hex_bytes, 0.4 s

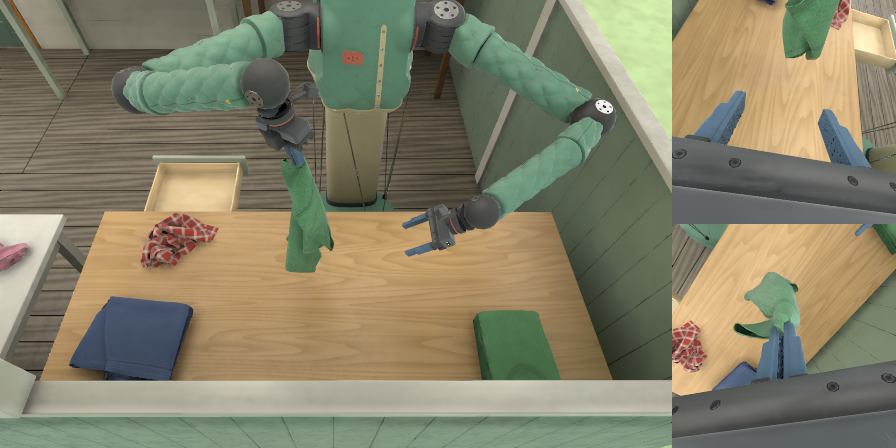R -82 689 660, 21 98 4, 79 -14 -60, 2. L 206 985 644, -81 59 0, -1 0 100, 80. Base. Camera 2116, 0 82 57, 100 -1 0

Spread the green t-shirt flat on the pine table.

80380E74F8427AF563FFF81280884280881380D507800800800
